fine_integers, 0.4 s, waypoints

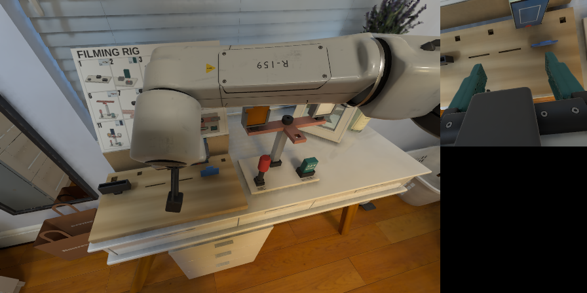R 792 309 944, 54 17 -82, 29 -96 -1, 86. Base. Head 4 44. Camera 524 201 1256, 71 5 -70, 7 -100 0
79197,30917,94424,-28827,-4289,-8932,8590,0,0,0,667,7719

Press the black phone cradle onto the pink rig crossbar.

76328,44923,89651,-28790,-4303,-9051,8990,-4,4,1,678,7725
